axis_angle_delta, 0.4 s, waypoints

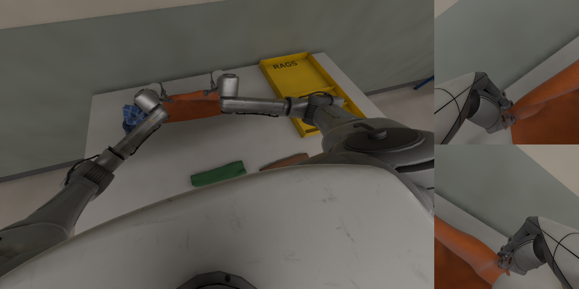R 684 -193 906, 30 0 -95, 95 -11 30, 0, tips 17 43 135, 26 53 135, 6 52 135, -11 47 60. L 753 77 854, 29 -7 -95, -95 11 -30, 0, tips 17 -40 135, 27 -52 135, 7 -52 135, -11 -47 60. Base. Camera 115 -20 1461, 41 -14 -90, -31 -95 0

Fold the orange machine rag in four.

right position: -3.1 0.3 -2.3; rotation: -0.16 -0.97 -0.20 5.9; thumb: 0.3 2.1 -0.7; index: -0.4 -1.0 -0.4; middle: 0.0 -0.9 -0.5; ring: 0.0 0.0 0.0
left position: -1.4 0.2 -0.6; rotation: -0.10 -0.98 -0.19 6.1; thumb: 0.2 -2.0 -0.7; index: -0.4 0.9 -0.4; middle: -0.2 0.9 -0.5; ring: 0.0 0.0 0.0
base: 0.0 0.0 0.0
